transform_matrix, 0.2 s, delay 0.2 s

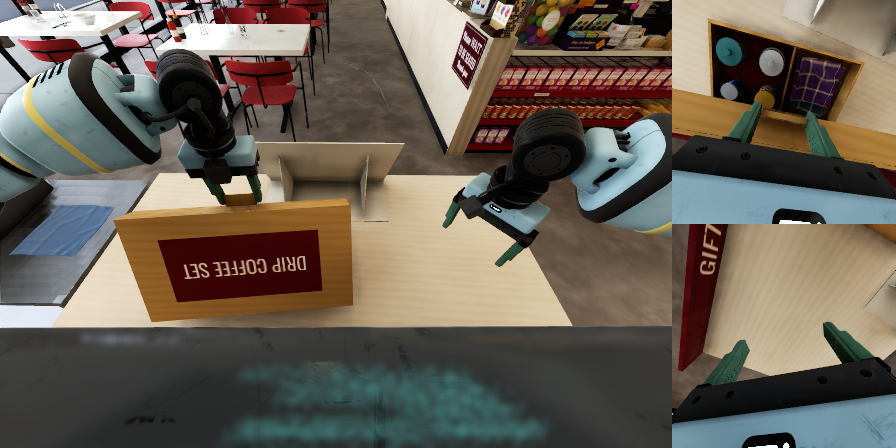R 374 -269 235, 0 0 -100, 78 63 0, 104. L 450 189 279, 5 1 -100, 9 -100 0, 60. Base. Head 0 52. Camera 103 -1 625, 62 0 -78, 0 -100 0
right matrix: -0.630 0.776 -0.001 0.374 0.776 0.630 0.001 -0.269 0.001 0.000 -1.000 0.235; gripper: 0.104
left matrix: 0.995 0.085 0.049 0.450 0.085 -0.996 0.005 0.189 0.049 -0.001 -0.999 0.279; gripper: 0.060
base: 0.000 0.000 0.000
head: -0.002 0.899

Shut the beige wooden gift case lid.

right matrix: -0.630 0.776 -0.001 0.374 0.776 0.630 0.000 -0.268 0.000 0.000 -1.000 0.235
left matrix: 0.993 0.091 0.080 0.469 0.090 -0.996 0.006 0.192 0.080 0.001 -0.997 0.265; gripper: 0.054
head: -0.004 0.899
